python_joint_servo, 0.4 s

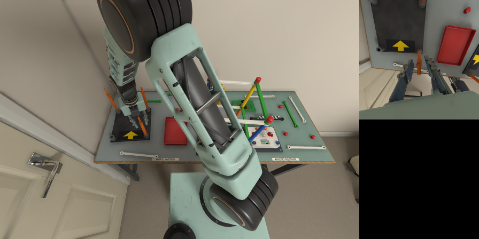R joints -46 38 -2 106 2 35 19, 376 333 176, 0 0 -100, 38 -92 0, 38. Torso joints 445. Base. Head 0 57. Camera -10 135 808, 54 0 -84, 0 -100 0
arm.servo_j([-0.795, 0.667, -0.036, 1.859, 0.039, 0.615, 0.340])
arm.gripper.move(0.038)
torso.move(0.445)
base.move(0.000, 0.000, 0.000)
head.move(-0.002, 1.002)

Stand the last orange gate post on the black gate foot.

arm.servo_j([-0.795, 0.645, -0.037, 1.861, 0.038, 0.634, 0.341])
head.move(-0.003, 1.000)
